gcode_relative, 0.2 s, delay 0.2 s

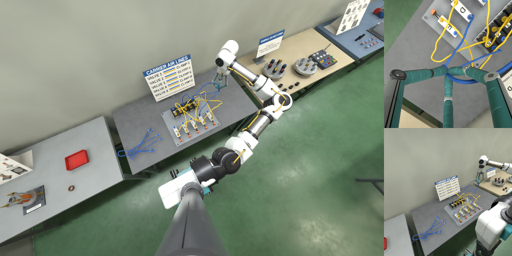R 490 -501 349, -1 1 -100, 98 20 0, 3, tips 0 -9 199, 6 4 200, -6 4 200. Base. Head -28 69. Camera 25 -39 1138, 32 -16 -93, -46 -89 -1

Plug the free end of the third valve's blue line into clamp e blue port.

G91 G1 X-0.3 Y1.8 Z-15.5 A0.1 B-0.9 C1.1 S9.9
